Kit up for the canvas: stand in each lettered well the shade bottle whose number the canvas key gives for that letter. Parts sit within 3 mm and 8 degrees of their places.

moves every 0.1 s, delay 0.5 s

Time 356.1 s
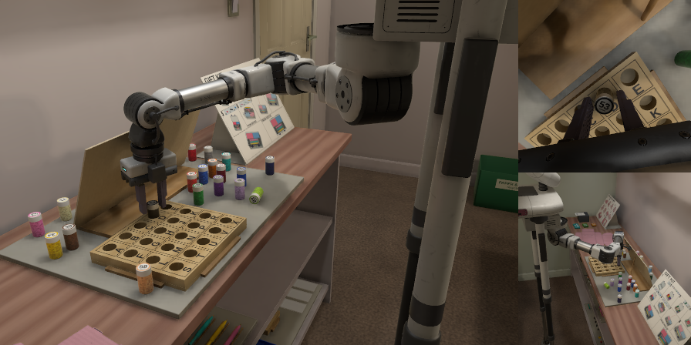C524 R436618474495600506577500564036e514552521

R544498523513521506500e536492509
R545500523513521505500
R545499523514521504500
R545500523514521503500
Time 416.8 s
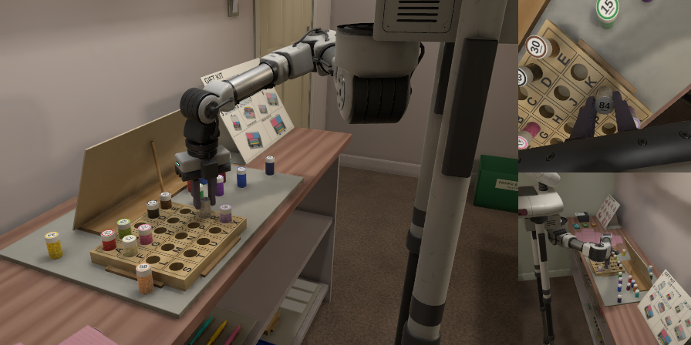C524 R466617473496600506587500550025e536540527

hold
hold
hold
R500490500
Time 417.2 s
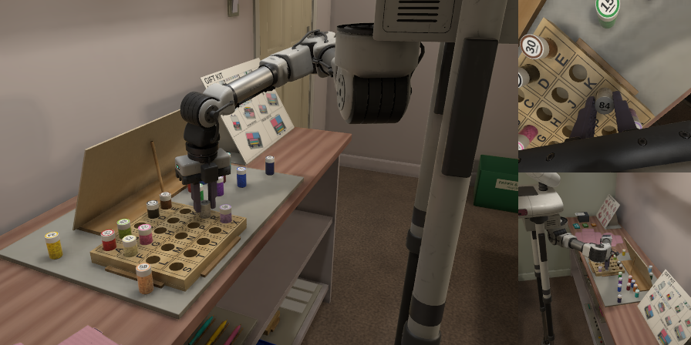C524 R466618473496600506587500550026e535541527

R500480501
R501477504
R503482508500499500500e512493501
R507489519500498500500
R510496530500497500500
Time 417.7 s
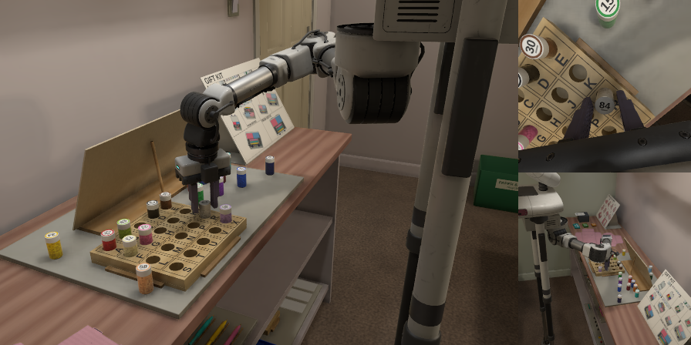C524 R466618473496600506587500550036e535541527

R514501542500496500500
R517503549500496499500
R520504554500495499500e547501496
R520505555500495500500e545503494
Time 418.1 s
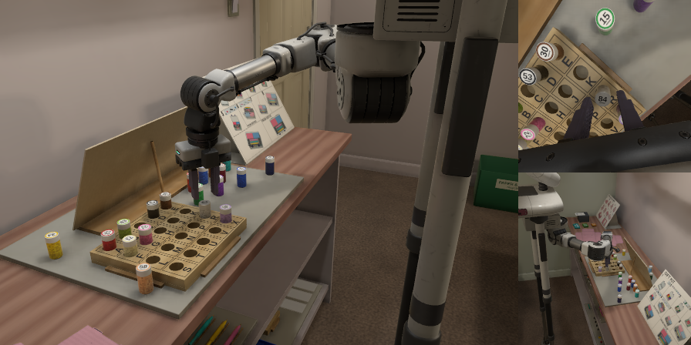C524 R466611475496600506587500550036e538537527

R520506556500495500500e541503493
R519506554500495500500e531501492
R517506549500495500500e525502493
R515505542500496500500e520502494
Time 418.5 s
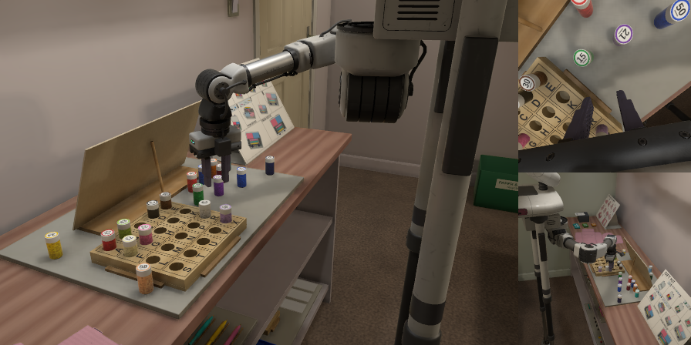C524 R471610490496600506584500554036e553535527

R511503531501497500500e513501496
R507503520e506502498
R503501510
hold
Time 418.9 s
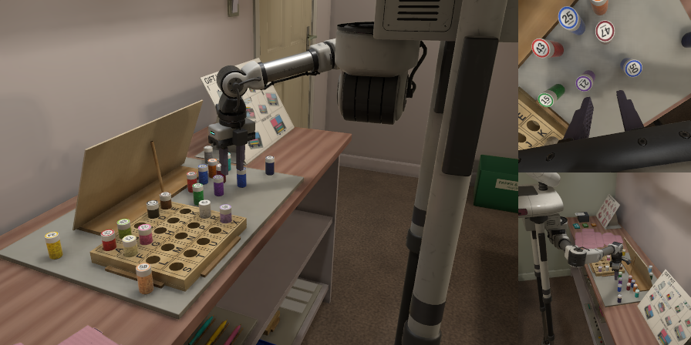C524 R480613515495600505579501561036e569536524

hold
hold
R500505499
R500510499
